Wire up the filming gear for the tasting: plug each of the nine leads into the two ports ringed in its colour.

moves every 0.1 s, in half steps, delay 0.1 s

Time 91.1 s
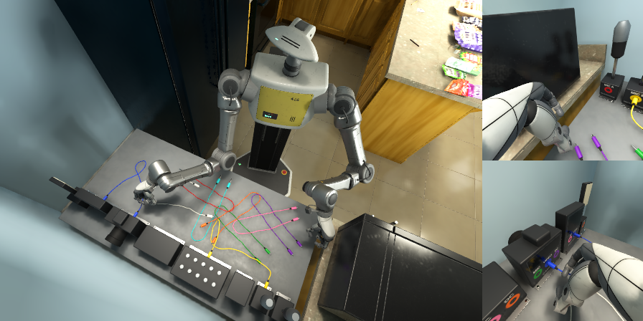C562 R400781337509588454402516512010t517532622i518570623m507547579r489544571e489769398 L591768293469593479444500583010t517468622i518430624m507453580r489457571e658756373

R608460514503432513500e439536626
R608462514501434513500e421520624
R603466515502442511500e414506610
R593470517500454508500e437498578
R564480514499470504500e473498539
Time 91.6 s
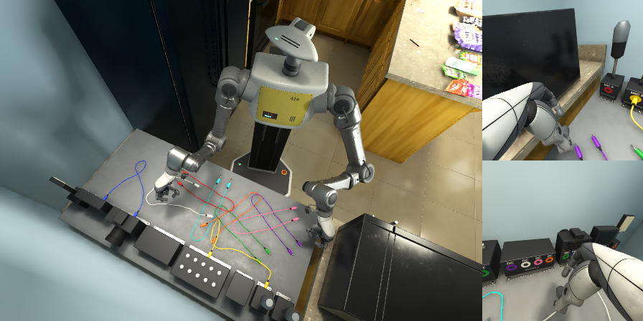C562 R432770341519593468412501452010t517532622i518570623m507547580r489544571e472777434 L591767293469593479444500583010t517468622i518430624m507453580r489457571e658756373

R529490507498486500500e491500512
hold
hold
R499500504500496498500 L503498505500498500500
R500504508498482498500 L522498519500482500500
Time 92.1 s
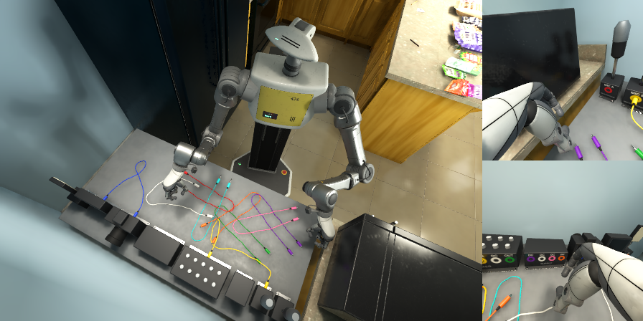C562 R438768341521593469418500443010t517532622i518570623m507547580r489544571e471777436 L591768293469593479444500583010t517468622i518430624m507453580r489457571e658756373

R499512512498464498500 L542498532500466500500
R498516518498450498500 L552498540498452500500
R496516520497442497500 L552498542498442500500
R497512514497450497500 L540498533500452500500e439544525
R498508510498464498500 L524496520500466500500e374574550
